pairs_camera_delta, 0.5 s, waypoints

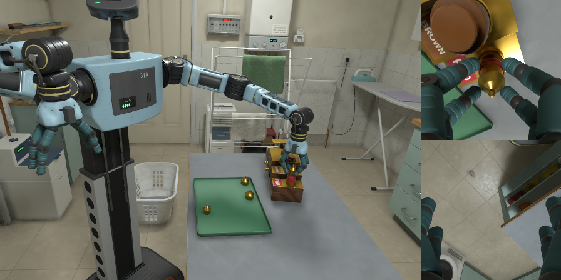R -324 34 665, -4 91 41, 60 -31 73, 112, tips 19 -66 131, 19 66 131, -19 66 131, -19 -66 131. L 326 117 1167, -3 91 41, 88 22 -43, 22, tips 19 19 131, 19 -19 131, -19 -19 131, -19 19 131. Base. Camera 707, 4 -91 -41

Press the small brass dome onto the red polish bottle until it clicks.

R: position x=+0 y=+0 z=+0 rotation rx=-0.1 ry=+0.0 rz=+0.0 | L: position x=-6 y=-19 z=-23 grip=-1 thumb thumb_x=-1 thumb_y=+0 thumb_z=+0 index index_x=+0 index_y=+0 index_z=+0 middle middle_x=+0 middle_y=+0 middle_z=+0 ring ring_x=+0 ring_y=+0 ring_z=+0
